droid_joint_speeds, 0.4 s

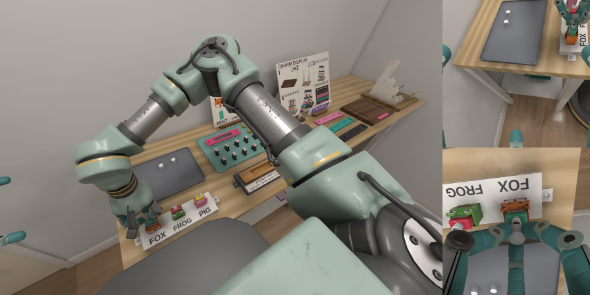R joints 105 4 -110 113 -106 79 -151, 367 44 108, 0 0 -100, 60 80 0, 12, tips 0 -14 146, 13 7 146, -11 6 147. L joints 37 75 -29 111 -79 72 -143, 449 284 213, 28 -77 -57, -86 -47 21, 142, tips 0 82 147, 71 -41 147, -71 -41 147. Torso joints 342. Base. Camera 94 -38 578, 60 -36 -72, -51 -86 0

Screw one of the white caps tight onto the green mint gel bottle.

[0.01, 0.00, 0.00, 0.01, -0.01, 0.00, 0.01, 1.00, 0.000, 0.000, 0.000, 0.000, 0.000, 0.000, 0.000, 0.000, 0.000, 0.00, 0.00, 0.00, 0.00, 0.00, 0.00, 0.00, 0.00, 0.000, 0.000, 0.000, 0.000, 0.000, 0.000, 0.000, 0.000, 0.000, 0.000, 0.000, 0.000, 0.000]
